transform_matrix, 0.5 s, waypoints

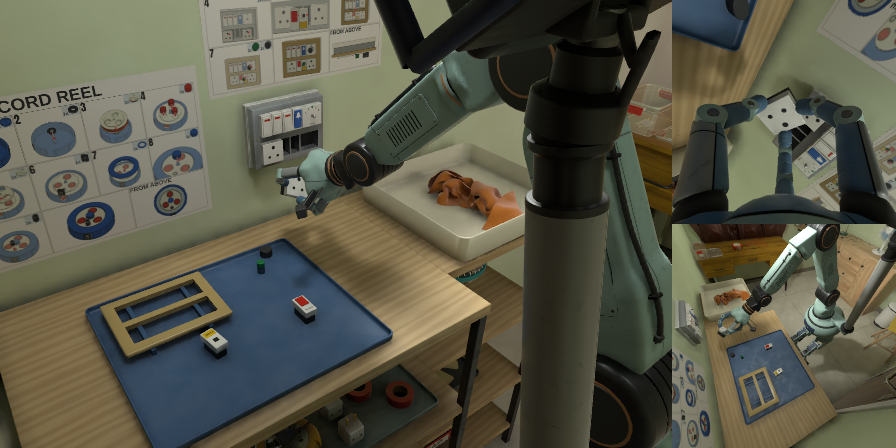R 620 16 155, 84 4 -54, 54 4 84, 41, tips 0 -30 146, 20 12 144, -27 17 146. Base. Camera -199 530 663, 68 -51 -53, -59 -81 1
matrix: -0.057 0.540 0.840 0.620 0.998 0.037 0.044 0.016 -0.007 0.841 -0.541 0.155; gripper: 0.041; thumb: 0.000 -0.030 0.146; index: 0.020 0.012 0.144; middle: -0.027 0.017 0.146
base: 0.000 0.000 0.000

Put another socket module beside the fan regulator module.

matrix: 0.011 0.047 0.999 0.666 0.872 0.489 -0.033 -0.083 -0.490 0.871 -0.036 0.180; gripper: 0.026; thumb: 0.000 -0.008 0.137; index: 0.002 0.003 0.135; middle: -0.001 -0.005 0.131
